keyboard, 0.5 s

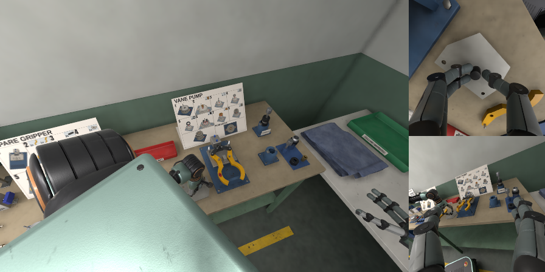R 515 554 178, -56 16 81, 80 33 50, 126, tips 0 -75 146, 12 74 147, -12 74 147. L -40 811 336, 2 100 5, -47 5 -88, 17, tips 0 18 144, 12 -15 145, -12 -18 146. Base. Head 46 51. Camera 1701, 0 77 63, 100 0 0

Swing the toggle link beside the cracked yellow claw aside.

L> d19 r80 w36 i9 e19 l1 z10 thumb 0 1 1 middle 0 -1 1
